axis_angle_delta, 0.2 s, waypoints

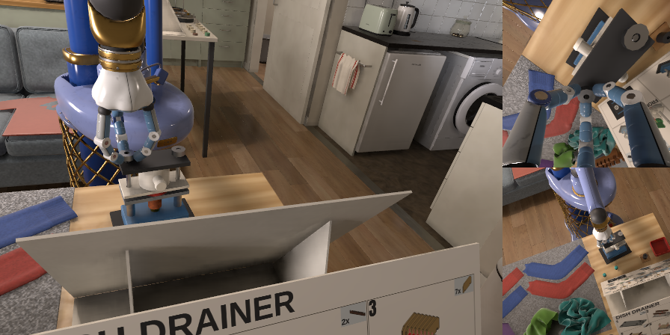R 468 -175 974, -1 0 -100, 99 -14 -1, 20, tips 0 -17 147, 16 10 146, -16 8 146. Base. Camera 980 -381 1285, -61 61 -52, 65 75 12

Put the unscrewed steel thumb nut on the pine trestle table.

position: 0.0 0.1 0.0; rotation: 0.01 0.00 1.00 30.1; gripper: 0.5; thumb: 0.0 1.0 -0.5; index: -1.1 -1.0 -0.6; middle: 1.2 -0.6 -0.6
base: 0.0 0.0 0.0
